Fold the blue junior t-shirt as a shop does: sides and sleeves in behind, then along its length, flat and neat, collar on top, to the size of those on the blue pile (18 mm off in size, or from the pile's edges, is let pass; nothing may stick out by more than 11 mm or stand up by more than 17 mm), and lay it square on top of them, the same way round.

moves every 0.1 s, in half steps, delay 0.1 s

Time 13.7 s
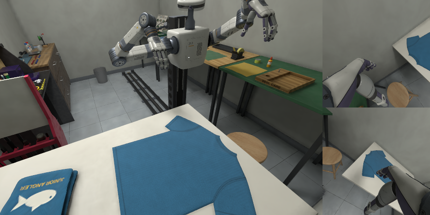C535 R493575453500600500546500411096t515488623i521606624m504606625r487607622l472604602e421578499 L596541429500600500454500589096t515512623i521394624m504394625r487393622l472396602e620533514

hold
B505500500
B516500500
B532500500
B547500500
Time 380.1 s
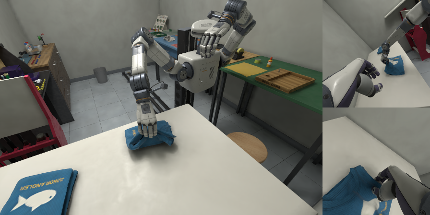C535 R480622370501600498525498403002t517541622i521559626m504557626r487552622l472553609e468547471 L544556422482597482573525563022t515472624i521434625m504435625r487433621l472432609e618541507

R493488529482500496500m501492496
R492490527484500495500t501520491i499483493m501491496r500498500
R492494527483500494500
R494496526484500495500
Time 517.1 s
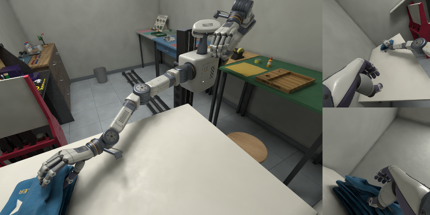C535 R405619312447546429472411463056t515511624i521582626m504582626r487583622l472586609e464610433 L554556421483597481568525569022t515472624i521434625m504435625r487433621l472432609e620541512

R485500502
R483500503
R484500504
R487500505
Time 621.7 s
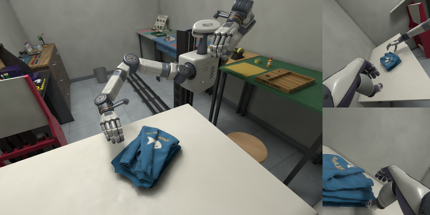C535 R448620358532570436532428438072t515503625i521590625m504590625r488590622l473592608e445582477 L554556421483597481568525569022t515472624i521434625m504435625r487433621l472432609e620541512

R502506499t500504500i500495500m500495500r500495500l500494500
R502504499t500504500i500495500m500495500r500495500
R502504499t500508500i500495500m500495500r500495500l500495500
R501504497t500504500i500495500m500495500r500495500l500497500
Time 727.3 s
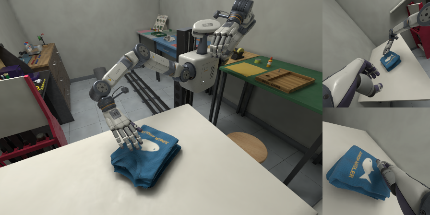C535 R453621362507599487568486428030t555604575i527644596m504653602r482645597l461621588e462564457 L554556421483597481568525569022t515472624i521434625m504435625r487433621l472432609e620541512

R444512568494496497500
R445516570494496497500
R447518569494496497500
R452522561494496494500
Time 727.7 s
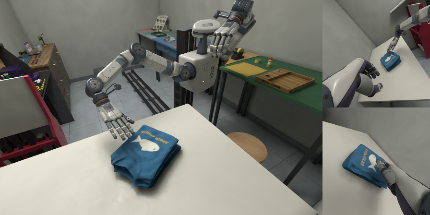C535 R443623375510598483569481430030t555604575i527644596m504653602r482645597l461621588e456565467 L554556421483597481568525569022t515472624i521434625m504435625r487433621l472432609e620541512

R459524553494496494500
R468528541494496494500
R476528532493496495500
R485534522494498494500
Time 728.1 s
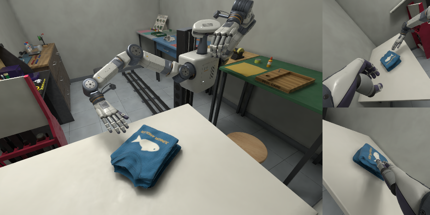C535 R435627385514597479570475433030t555604575i527644596m504653602r482645597l461621588e451569475 L554556421483597481568525569022t515472624i521434625m504435625r487433621l472432609e620541512

R491540517494500494500
R495548512494500494500
R498550508494500494500
R501550506494500494500
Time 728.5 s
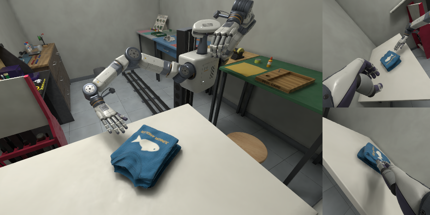C535 R433634389518595475570470435030t555604575i527644596m504653602r482645597l461621588e448574478 L554556421483597481568525569022t515472624i521434625m504435625r487433621l472432609e620541512

R500544504494500494500
R502528503
hold
R500502500
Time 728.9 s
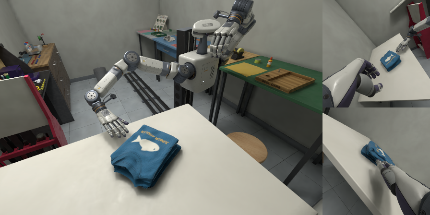C535 R433642389522593472568465436030t555604575i527644596m504653602r482645597l461621588e446579479 L554556421483597481568525569022t515472624i521434625m504435625r487433621l472432609e620541512

R500500500
hold
R503502498500502500500
R510506494500508500500
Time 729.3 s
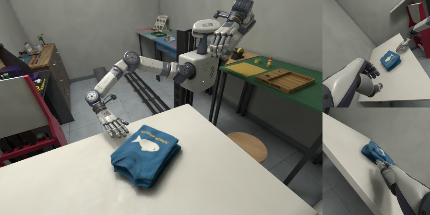C535 R433643389522593472568465436030t555604575i527644596m504653602r482645597l461621588e446579479 L554556421483597481568525569022t515472624i521434625m504435625r487433621l472432609e620541512

R517508490500514500500
R522508490500516500500
R517504490500514500500
R514502492
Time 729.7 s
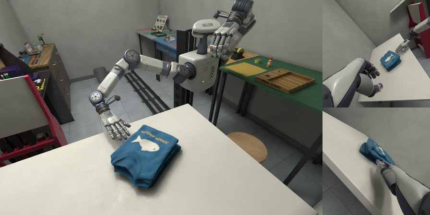C535 R436644388520593470563465431030t555604575i527644596m504653602r482645597l461621588e446577481 L554556421483597481568525569022t515472624i521434625m504435625r487433621l472432609e620541512

R511500491
R510500494
R510498492
R509496495
